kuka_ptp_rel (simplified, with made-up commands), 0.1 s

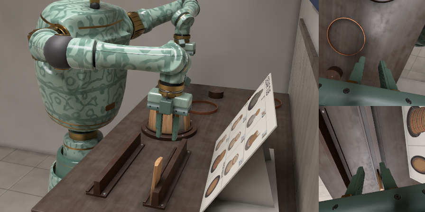R joints 112 39 -103 72 -114 109 71, 591 -293 143, -6 0 -100, 96 26 -6, 34. L joints 133 65 -114 141 134 -100 29, 338 247 157, -1 -1 -100, -96 -26 1, 30. Torso joints 262. Base. Camera 1056 -1100 586, -48 80 -36, 85 52 2

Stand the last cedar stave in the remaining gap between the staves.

R: PTP_REL {A1 -0.03, A2 -0.66, A3 -1.33, A4 -5.65, A5 0.19, A6 0.69, A7 -5.45}
L: PTP_REL {A1 0.00, A2 0.07, A3 -0.01, A4 0.01, A5 -0.01, A6 -0.02, A7 -0.04}
